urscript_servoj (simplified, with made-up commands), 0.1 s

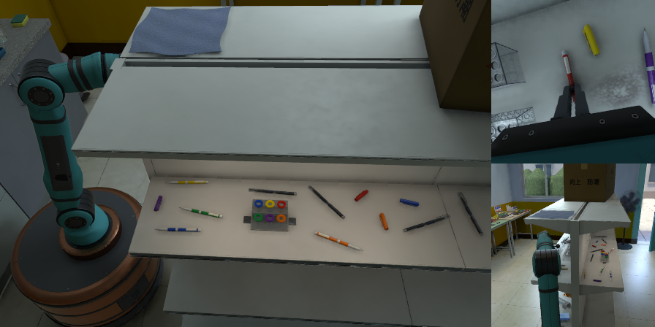R joints -8 7 94 -19 87 -67, 703 20 17, -7 -34 -94, -98 21 0, 8. Base. Camera 675 -965 923, 6 67 -74, 99 -13 -4
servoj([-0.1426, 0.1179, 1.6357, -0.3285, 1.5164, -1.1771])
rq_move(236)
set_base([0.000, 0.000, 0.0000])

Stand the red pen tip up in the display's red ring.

servoj([-0.1453, 0.1155, 1.6184, -0.3361, 1.5402, -1.1809])
rq_move(241)
